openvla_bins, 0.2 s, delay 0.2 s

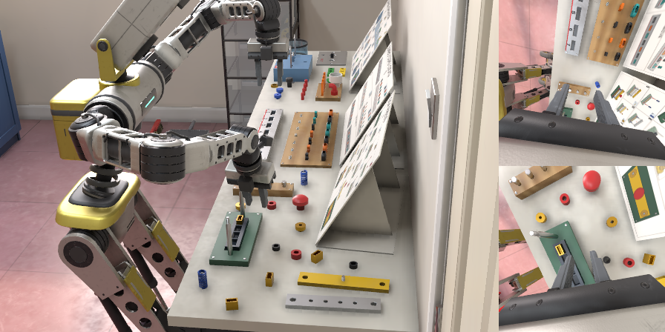R 18 87 1780, 16 71 68, 93 12 -34, 31. L 58 -242 2034, 5 89 45, 98 3 -17, 47. Base. Camera 986, -5 -89 -45

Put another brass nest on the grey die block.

160 144 106 122 148 145 72 128 128 128 128 128 128 109 128 128 128
